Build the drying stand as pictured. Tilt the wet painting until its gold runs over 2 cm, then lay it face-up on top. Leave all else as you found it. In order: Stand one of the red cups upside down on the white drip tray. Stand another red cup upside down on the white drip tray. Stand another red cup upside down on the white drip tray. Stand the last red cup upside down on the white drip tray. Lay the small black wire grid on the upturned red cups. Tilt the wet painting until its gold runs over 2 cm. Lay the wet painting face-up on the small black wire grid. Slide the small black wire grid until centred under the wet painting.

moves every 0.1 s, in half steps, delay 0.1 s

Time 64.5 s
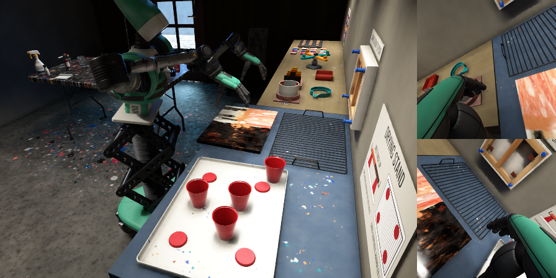C532 R514608491501600500600499496096t515488623i521606624m504606625r487607622l472604602e424557438 L550619592500600499400500504096t515512623i521394624m504394625r487393622l472396602e478614651

hold
B500498499
B499494498
B498488496
B498481494
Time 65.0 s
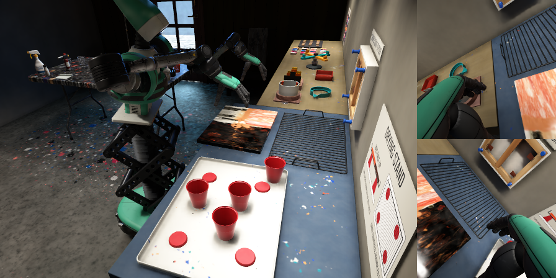C532 R514608490501600500600499495096t515488623i521606624m504606625r487607622l472604602e423557437 L550619590500600499400500504096t515512623i521394624m504394625r487393622l472396602e478614649

B497474491
B496469489
B495464488
B495459487
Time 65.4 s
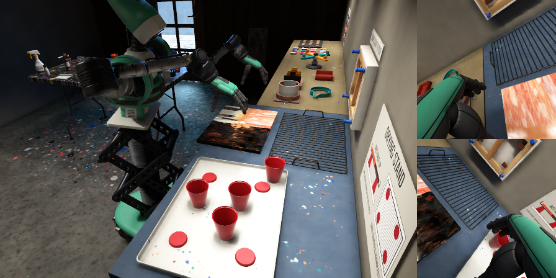C532 R510608475501600500600499493096t515488623i521606624m504606625r487607622l472604602e418557426 L548619574500600499400500507096t515512623i521394624m504394625r487393622l472396602e479614637

L498498499 B494455485
B493452483
B493448482
B492445481
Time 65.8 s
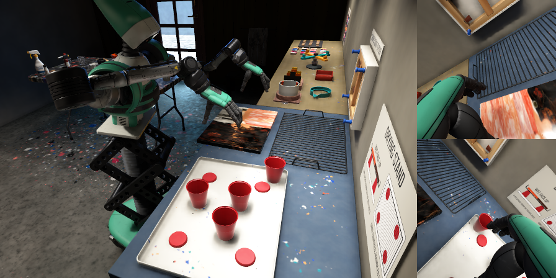C532 R502608450501600500599499488096t515488623i521606624m504606625r487607622l472604602e409557407 L545619548500600499401500512096t515512623i521394624m504394625r487393622l472396602e479614615

B492443481
B492443481
B492442480
B492442480
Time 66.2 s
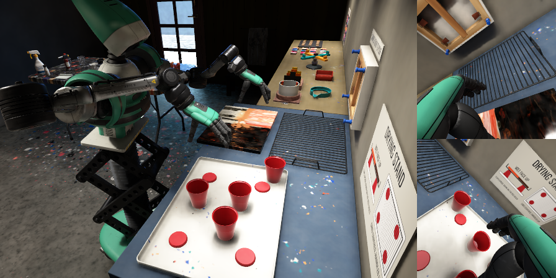C532 R491608420501600500598499482096t515488623i521606624m504606625r487607622l472604602e395557383 L539619515500600499402500517096t515512623i521394624m504394625r487393622l472396602e477614587

B492443481
B493446482
R499498502 B493448482
B493450483
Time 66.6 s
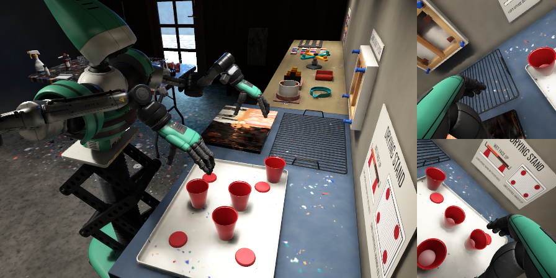C532 R478608391501600500597499477096t515488623i521606624m504606625r487607622l472604602e380557359 L532619483500600500403500523096t515512623i521394624m504394625r487393622l472396602e474614558

B494454484
B495458486
B495463487
B495468489
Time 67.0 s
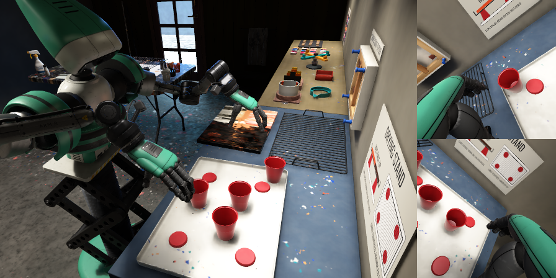C532 R467608369501600500596499472096t515488623i521606624m504606625r487607622l472604602e367557340 L525619458500600500404500528096t515512623i521394624m504394625r487393622l472396602e470614535

B496474491
B498480493
B499486495
B499492497
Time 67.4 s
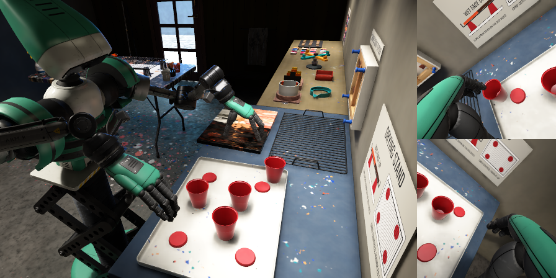C532 R460608357501600500595499470096t515488623i521606624m504606625r487607622l472604602e359557330 L520618445500600500405500530096t515512623i521394624m504394625r487393622l472396602e467614521

hold
hold
hold
hold
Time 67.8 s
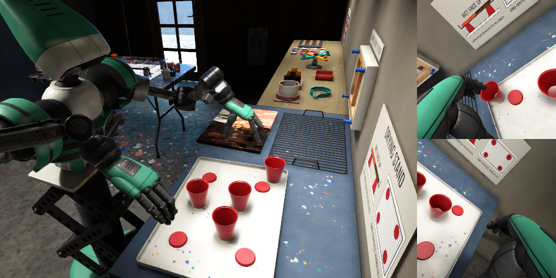C532 R459608356501600500595499469096t515488623i521606624m504606625r487607622l472604602e357557328 L520619444500600499405500530096t515512623i521394624m504394625r487393622l472396602e467614519

hold
R498498496 L499500494t500498501i500502501m500502500r500502500l500501501
R496496492 L497500490t500496501i500505501m500505500r500505500l500503502
R493494480 L495506474m500505500r500505500
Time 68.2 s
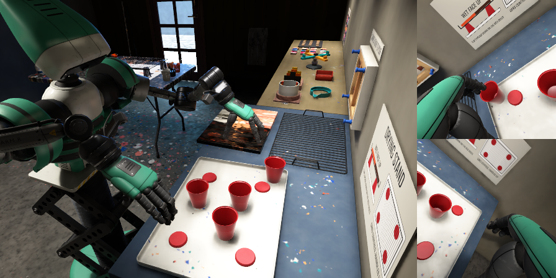C532 R459608355501600500595499469096t515488623i521606624m504606625r487607622l472604602e357557328 L520619443500600499405500530096t515511623i521396625m504395625r488395622l472396603e467614519

R490490467 L494514452t500495501i500505500m500505500r500505500l500503501
R489490461 L490526427t500495501i500502500m500501500l500503502
R490490464 L487538412t500491501i500504501m500501500r500502500l500502501
R493494477 L484550405t500499500i500501500m500501500l500499500
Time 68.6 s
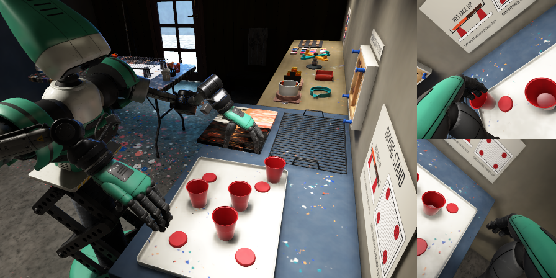C532 R457606349501600500595499469096t515488623i521606624m504606625r487607622l472604602e354564326 L518623431500600500405500530089t515504625i521402625m504400625r488400622l472400605e468615511

R496496489 L486552406t500497500i500503500m500502500l500501500
L488548417t500504499i500498499l500501500
L490540434i500498500
L492526458501500498500l501502501
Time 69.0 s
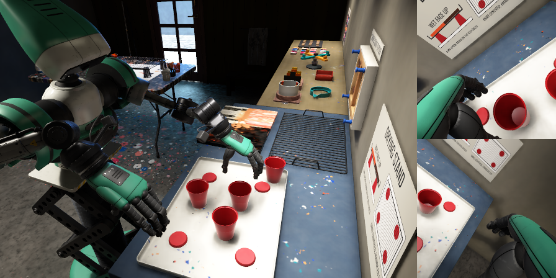C532 R456605346501600500595499469096t515488623i521606624m504606625r487607622l472604602e353569325 L515634412500600500405500530086t515503625i521403625m504402625r488401622l472402605e467617497

L496514479
L499504492
hold
hold
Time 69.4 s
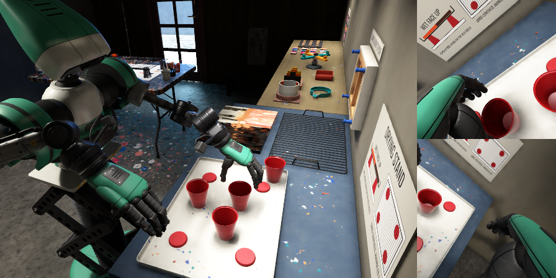C532 R456605346501600500595499469096t515488623i521606624m504606625r487607622l472604602e353569325 L515637407500600500405500530088t515505624i521402626m504402625r488401622l473404606e467618492

Ll500499500
hold
L499504502l499498499
L499512502499498502500
L499526502e498506509
L500544503
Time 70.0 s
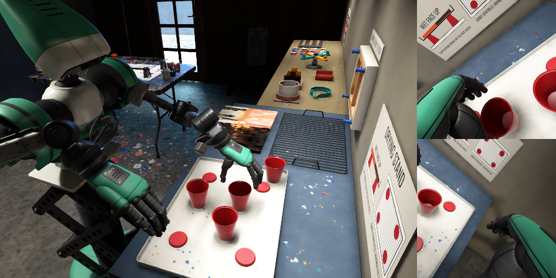C532 R456605346501600500595499469096t515488623i521606624m504606625r487607622l472604602e353569325 L515638408500600500405500530088t515505624i521402626m504402625r488401622l473404606e466619492

L500548503t500494500i500505500m500506500r500506500l500505502
L500534500t500488500i500511500m500511500r500511500l500511503
L498518499t500488500i500511500m500512500r500512500l500506502
L498506499t500490500i500510500m500511500r500511500l500503500
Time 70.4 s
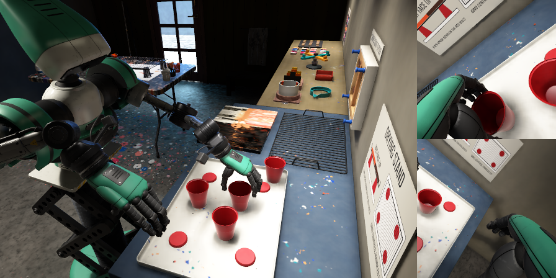C532 R456605346501600500595499469096t515488623i521606624m504606625r487607622l472604602e353569325 L515647408499600500404500529076t515499624i521408626m504408625r488407622l473411609e465621494

Lt500496500i500501500m500501500r500505500l499499499
R500500500 L500498500t500493500i500501500m500500499r500503500l499499499
R500506500 L500492500l499498498
R500514500 L500484500t500493500i500504500m500503500r500502500l499499498
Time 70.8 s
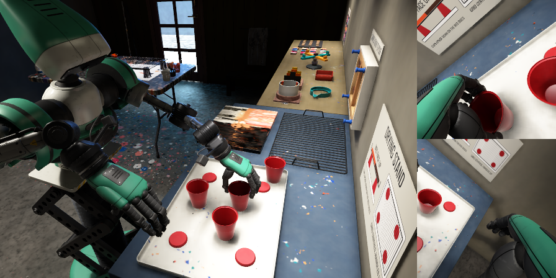C532 R456605346501600500595499469096t515488623i521606624m504606625r487607622l472604602e353569325 L515647408500600500404500529064t515492624i521413626m504413625r488416622l473418611e465622494

R498524499506502499500 L500468500495498504500i500505500m500504500r500502500
R500536497513504500500 L502448501490496507500
R500544497520506500500t500505501i500495501m500494500r500495500l500496502e506608489 L502430504483494512500
R499542494528508499500t500511501i500489501m500489500r500489500l500492504e510632497 L502420504477492517500t500493500
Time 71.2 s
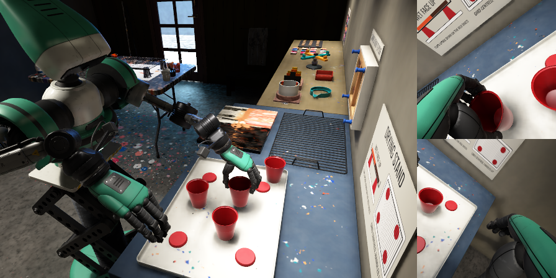C532 R456611346501600505595501468096t515488623i521606624m504606625r487607622l472604602e353576324 L515641408497600496404498528062t515491624i521414626m504414625r488419622l472417609e466620494

R499536494533510500500t500511501i500488501m500488500r500488500l500493504e507614508 L504420505473490519500
R498524493534510501500t500512500i500489500m500488500r500488500l500495502e503578512 L504426505470488520500
R500508497536510500500t500504500i500499500m500499500r500494500l501495502e499552512 L502442507470488520500
R502504501537512501500i500500499m500499500r500499500l500502499 L500466507471490521500
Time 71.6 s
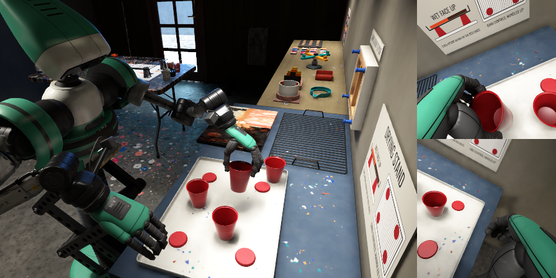C532 R456618346502596528592509463076t515501624i521592626m504593625r488593622l472596606e354600325 L515624408485596476403490522062t515491624i521414626m504414625r488419622l472417609e467617494

R510502507537512501500t500502500i500500499m500499500r500498500l500499501 L500482507469490521500
R518502519536510500500t500507500i500496500m500497500r500498500l500496502 L494496508469488521500
R527502533536510500500t500502500 L489502511471488521500
R535502547537512501500t500502500i500497501 L485502513470490520500
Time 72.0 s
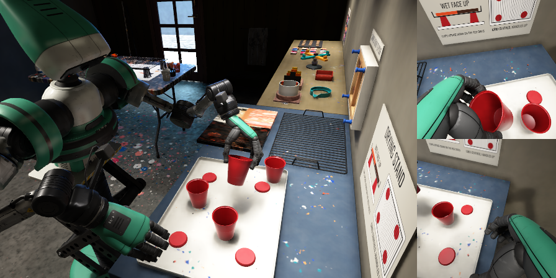C532 R458619349505585553589519460070t515505624i521590625m504591625r488589622l472594608e355606326 L514619409473584453404479518062t515491624i521414626m504414625r488419622l472417609e465621496

R540502553537512501500t500499500i500499500m500498500 L481504515470490520500
R543502556536512500500t500499500 L479504517469490521500
R545504557537510498500i500501500 L479504514470490523500
R543504558537510498500 L479504514471488521500
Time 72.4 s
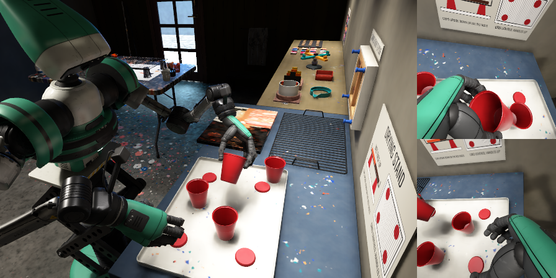C532 R467619361510567573586531459067t515506624i521588625m504589625r488589622l472591609e361609327 L510619411466567434406469516062t515491624i521414626m504414625r488419622l472417609e459631501

R543504558537512501500 L477504513470488520500
R545504560537512501500 L477504513469490521500
R544504561537512498500 L477506513469490521500e455538516
R542506560537512498500 L477506513470490520500
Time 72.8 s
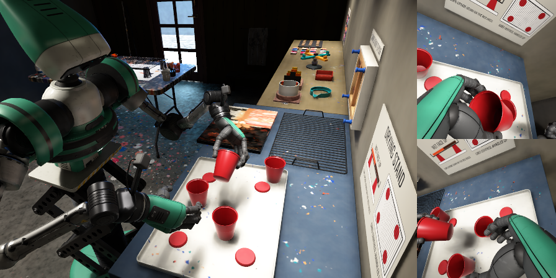C532 R477619374516545588583542463068t515506624i521589626m504588625r488589622l472591609e369619331 L505619413464544418411458517062t515491624i521414626m504414625r488419622l472417609e450640504

R542504557537512501500 L477506513471490521500
R542504557537512501500 L477504513470490523500
R537506551536510500500 L480504510470490520500
R528506539531510499500 L484504508474490518500
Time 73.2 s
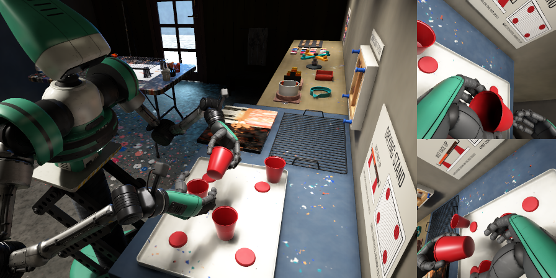C532 R487619388524519595580551470068t515506624i521589626m504588625r488589622l472591609e376629338 L501619416466519408417448520062t515491624i521414626m504414625r488419622l472417609e439648506

R518502526526508499500 L489504504479492514500e467514513
R509502514516506499500 L493502502486496509500e486504522
R504502505507504500500
L497500500499500502500
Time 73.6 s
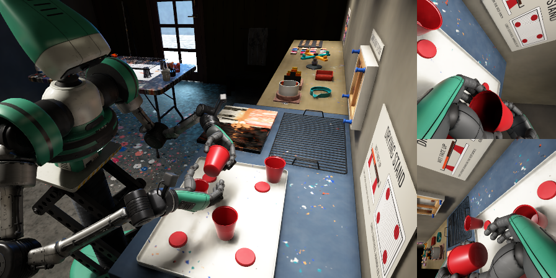C532 R492619394529501596579556475068t515506624i521589626m504588625r488589622l472591609e378635343 L498619417470500404421443524062t515491624i521414626m504414625r488419622l472417609e431651508

hold
hold
hold
R501500508
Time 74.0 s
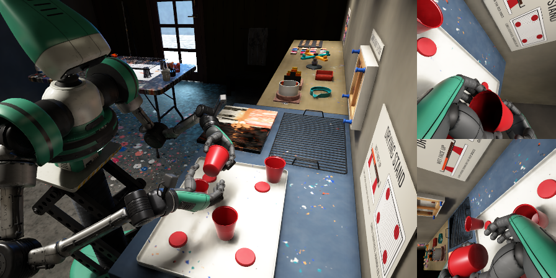C532 R492619394530500595579557475068t515506624i521589626m504588625r488589622l472591609e377636343 L498619417470499404422443525062t515491624i521414626m504414625r488419622l472417609e431651508

R503502520
R508502536
R510500546t500503500i500498500m500497500r500497500l500498500
R511500539t500508500i500492500m500492500r500492500l500492500
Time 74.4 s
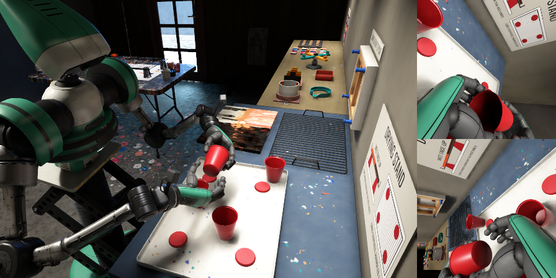C532 R493620400530500595579557475068t515506624i521589626m504588625r488589622l472590609e379636345 L498619417470500404422443525062t515491624i521414626m504414625r488419622l472417609e431651508

R506500525t500512500i500489500m500488500r500488500l500488500
R503500510t500511500i500489500m500488500r500489500l500489500
R500500503t500502500i500499500m500499500r500495500l500497500 Lt501495500i499503500m500503500
R500502500t500505499i500501499 L500502500t500499500i500501500m500501500
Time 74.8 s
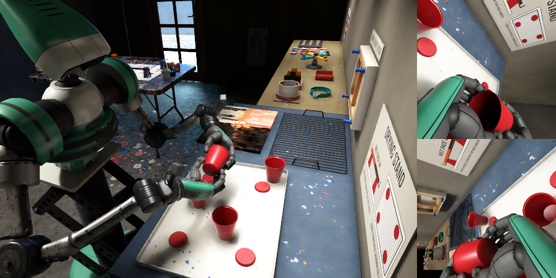C532 R494620404530500595579556475049t515514625i521578626m504578626r488576622l472577609e382638347 L498619417470500404422443525061t515491624i521414626m504414625r488419622l472417609e431651508

R499504502r500501500 L500504500t500501500i500499500m500499500r500499500
R499506502t500507499i500496500m500497499r500498500l500498500 L500504500t500502500i500498500m500498500r500498500l500498500
R500506500i500495500m500495499l500497500 L502504504t500502500i500497500m500498500r500497500l500497500
R502502497497498500500m500494499r500497500l500497500 L506502515501500498500t500503500i500497500m500497500r500497500l500497500
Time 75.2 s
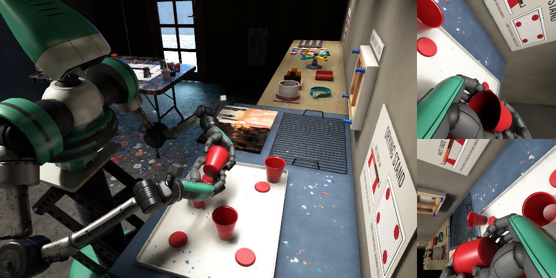C532 R494621404530500595579557475048t515517624i521579625m504580625r488575622l472577609e381638347 L498620417470500404422443525065t515492624i521412626m504412625r488417622l472416609e431651508

R503500492493498500500t500506500 L514500528505502496500t500507500i500494500m500494500r500492500l501496500
R508496483483496499500 L528498542513506490500t500512500i500490500m500490500r500486500l500487496
R513496473474492501500m500497500 L544496548521510483500i500493500r500488500
R520494460467490500500 L556496543523514480500r500493500
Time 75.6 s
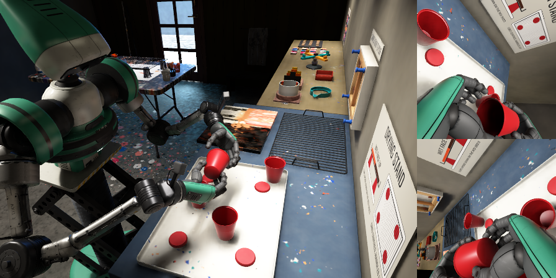C532 R495621402528508596579554472048t515516625i521578625m504578625r488573622l472575609e383636345 L503620424468508406419446523084t515502625i521403626m504404625r488406622l473405607e433650512

R526494449464490500500 L563494533524514478500
R529492442463488499500 L567494524528514476500
R529492439463488499500 L567494521528514476500
R531494440463490499500 L567494518528512476500
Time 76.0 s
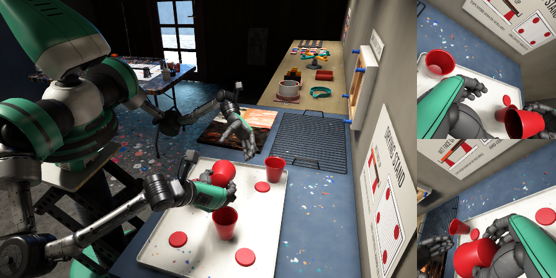C532 R501621390519533592582546466048t515516625i521578625m504579626r488573622l472575609e391628341 L516620431461531413413456523088t515505624i521402626m504402625r488402622l472401605e447640515

R529494442463490499500 L565494517528512476500
R529494442464490500500 L565494517528514476500
R529494442464490500500 L565494517527514478500
R531494443463490499500 L565494517527512478500
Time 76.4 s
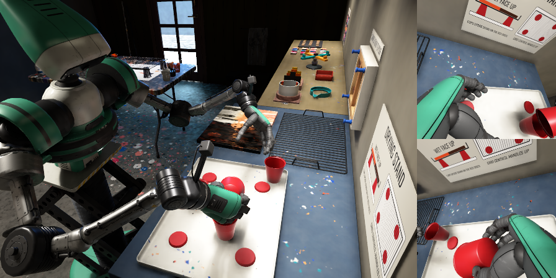C532 R507621377512557581585536462048t515516625i521578625m504579626r488573622l472575609e400620339 L530620435460555427409466524088t515505624i521402626m504401625r488402622l472401605e460628513

R530494445463490499500 L563494516527512475500
R525494451463490499500 L559494515527512475500
R522496459463490499500 L553494513527514475500
R515504474463490499500 L541496509528514476500
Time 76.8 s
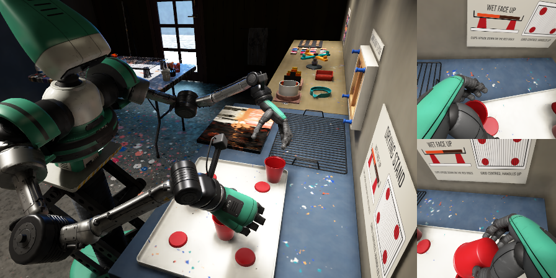C532 R513621365506577563588525460048t515516625i521578625m504579626r488573622l472575609e408612339 L544620439465574443407477528088t515505624i521402626m504401625r488402622l472401605e468615509

R510512487463490499500 L529498505528512476500
R505526496463490499500 L516502499527512475500
R502540504463488499500 L504510498525514477500
R500554507462488501500 L498524496527514478500
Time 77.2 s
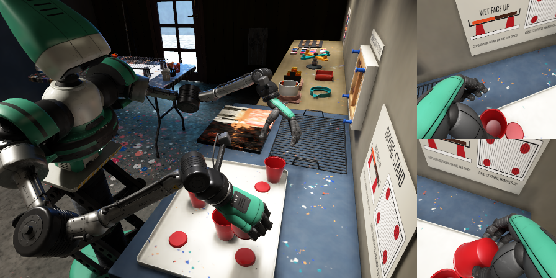C532 R515625361503592540591514462048t515516625i521578625m504579626r488573622l472575609e411608340 L550621441474590463407487534088t515505624i521402626m504401625r488402622l472401605e471608506

R500562507464490500500 L496536495528514476500
R500562507464490500500 L495546494528514476500
R498554506464490500500 L495550496525514477500
R499538504471490498500 L495544496524512478500
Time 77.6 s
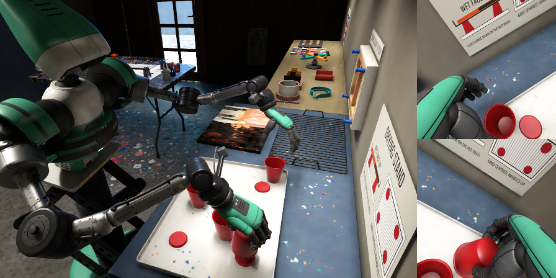C532 R515638362500599513594505467048t515516625i521578625m504579626r488573622l472575609e411610341 L550630440488598485409495542088t515505624i521402626m504401625r488402622l472401605e470610506

R499524504480492500500 L495536496522510481500
R499512502487496500500m501496499 L497520498514508488500
L498510499508504493500
L500502500
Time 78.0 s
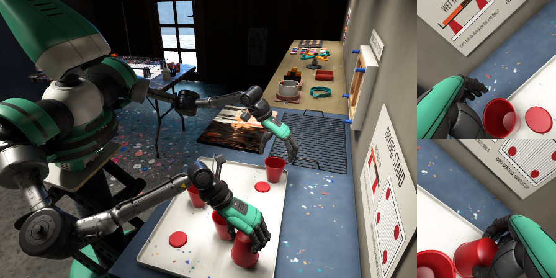C532 R515643362500600499596500471048t515516625i521578625m504579626r488573622l472575609e411612342 L550636441499600499412500548088t515505624i521402626m504401625r488402622l472401605e469613507

hold
hold
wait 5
R500502503501500498500 L497506500
R501506506 L496518499
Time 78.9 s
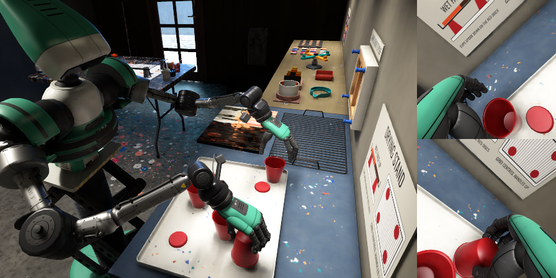C532 R515643362500600500596500471048t515516625i521578625m504578626r488573622l472575609e411612342 L550637440500600500412500548088t515505624i521402626m504401625r488402622l472401605e469614508

R499512504501500498500 L496536499502502501500
R499514504502500497500t500505499i499498500m500497499 L496550499t500497500i500502500m500503500r500502500l500499499
R499512502t500502500i500499500m500499500 L498544499t500492500i500508500m500509500r500508500l500503501
R500508500t500499500i500501500m500501500r500501500l500501500 L500526500t500489500i500511500m500512500r500511500l500504502
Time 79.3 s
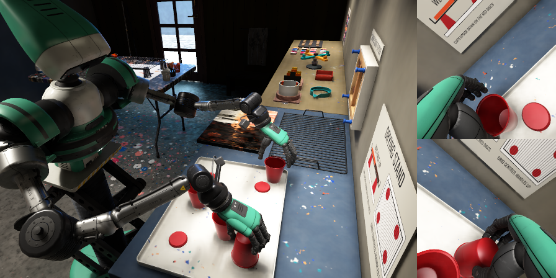C532 R515645363501600501596499471048t515516625i521578625m504578626r488573622l472575609e410613342 L549644440500600500413499549087t515504625i521403626m504402625r488402622l472401605e468616508

Rt500499500i500501500m500502500r500502500l500502500 L499510502t499489500i500511500m500512500r500511500l500509504
Rt500498500i500502500m500502500r500503500l500503500 L499502502t499491500i500504500m500505500r500504500l500512503
Rt500498500i500503500m500503500r500503500l500503500 Lt500497500i500504500m500504500r500505500
R500496500t500494500i500506500m500505500r500507500l500507500 L500496500i500501500m500501500r500505500l500506500
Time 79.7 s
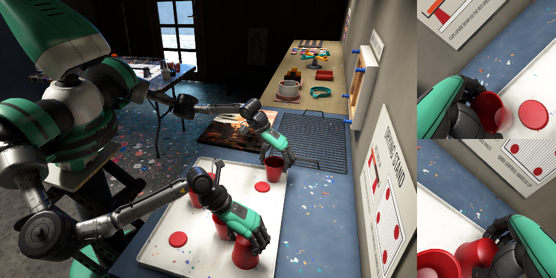C532 R515647363502600501596499471051t515514625i521580625m504580626r488575622l472577609e410614342 L549647440500600500413499549064t515493625i521414626m504415625r488414622l472411609e467618508

R500488500t500491500i500508500m500507500r500513500l501511500e501490496 L500488500t501495500i500503500m500502500
R500476500t500493500 L500476500499498502500t500494500
R498458499503502500500 L500456500494496505500t500493500i500504500m500503500r500502500l500501500
R498440499507502500500l500502499 L502440501487494510500
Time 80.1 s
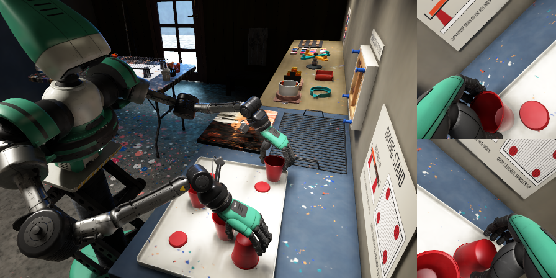C532 R515644363502600501596499471066t515506625i521588625m504587626r488587622l473589609e410612342 L549645440499600500412499548063t515493625i521414626m504415625r488419622l472417609e467617508

R500424497516504499500 L502426504481490515500l500501500e514466498
R501418496526508499500 L504418505477488520500e516462495
R499424494532510501500l500501500 L504422505476488522500
R499438494534510501500 L502436504475486523500
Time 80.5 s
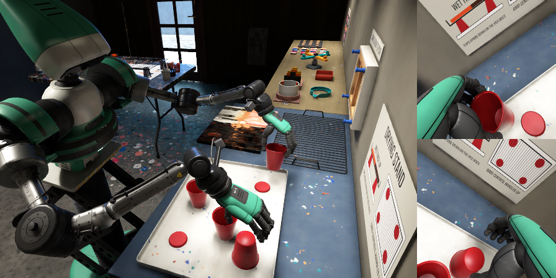C532 R515629362503599513594502467068t515505625i521588625m504588626r488588622l473590608e412607341 L549630440489598487410496542063t515492625i521414626m504415625r488420622l472418609e470611507

R499456494536510500500l500499501 L500454503473486522500
R498474496536510500500l500499500 L497472500473486522500
R496488499534510501500 L490488497474486521500
R492496504534510501500 L479496494476486522500
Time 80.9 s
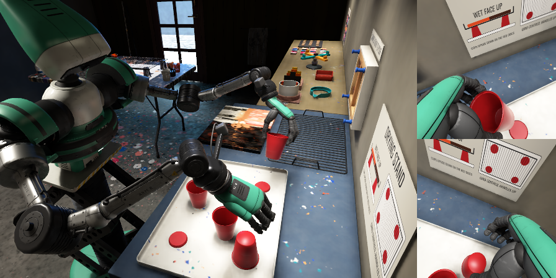C532 R515619362504593538592511462069t515505625i521588625m504588626r488588622l473589609e412606340 L549619440475591466407488535063t515492625i521414626m504415625r488420622l472418609e472607505

R486502515534510501500 L464502488475486523500
R480502523536510500500 L452502481473488522500
R474502531536510500500l499504499 L443504479474488521500
R470502535534510501500e464526490 L441502478474486521500
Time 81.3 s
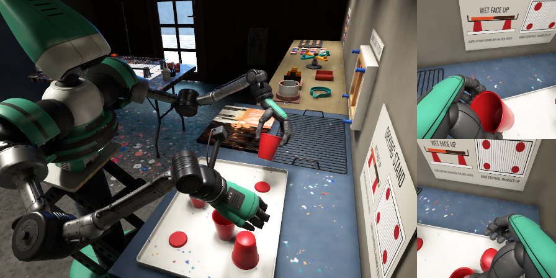C532 R512619366507580560589522460069t515505625i521588625m504588626r488588622l473587610e408611340 L541619437466577447407478529063t515492625i521414626m504415625r488420622l472418609e469614508

R471504538534510501500 L440502477475486523500
R471504538534510501500 L440504477475488523500
R470504540537510501500 L439506474473488522500
R470504540537510501500 L439504474473488522500
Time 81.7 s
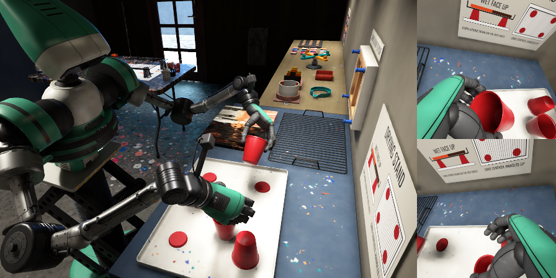C532 R506619375512562578586533460069t515505625i521588625m504588626r488588622l472591609e401617338 L528619431461559430408468524063t515492625i521414626m504415625r488420622l472418609e462626511

R470504540534510501500 L439502474475488523500
R470504540534510501500 L439504474475488523500
R470504540536510500500 L438504475473488522500
R470504540536510500500 L438504475473488522500
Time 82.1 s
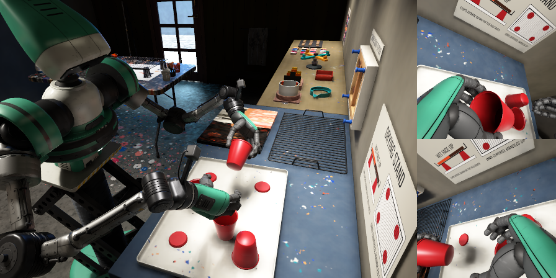C532 R500619384519539590582544464069t515505625i521588625m504588626r488588622l472591609e392625339 L515619425461538416412458522063t515492625i521414626m504415625r488420622l472418609e452637511

R471504538536510500500 L441504475473486522500
R473504535534508501500 L445504476476488522500
R478504529532508501500 L456504482477488520500
R486504522527508501500 L468504486479490517500
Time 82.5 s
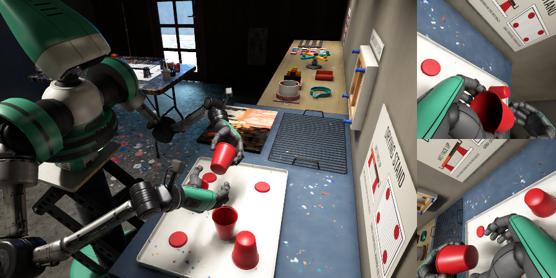C532 R494619392526515595580552470069t515505625i521588625m504588626r488588622l472591609e383632342 L503619419465514407418448523063t515492625i521414626m504415625r488420622l472418609e439647510

R491504516520504500500 L479502491486494512500e470516500
R495500506511502499500 L491500496492498507500
R499500502
hold
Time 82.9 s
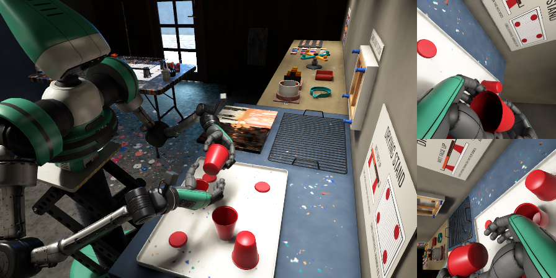C532 R492619395530500595579556475069t515505625i521588625m504588626r488588622l472591609e378636344 L498619417470501405421443525062t515492625i521414626m504415625r488420622l472418609e432651509

hold
L497500500
hold
R500500503 L500500500
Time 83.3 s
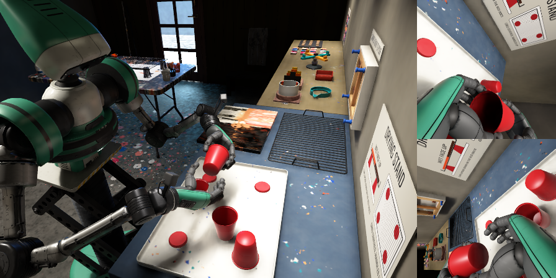C532 R492619395530500595579556475069t515505625i521588625m504588626r488588622l472591609e378636345 L498619417469500405422443525062t515492625i521414626m504415625r488420622l472418609e432651509

R501500508
R503498515
R507498530
R511500541t500502500i500497500m500497500r500497500l500497500
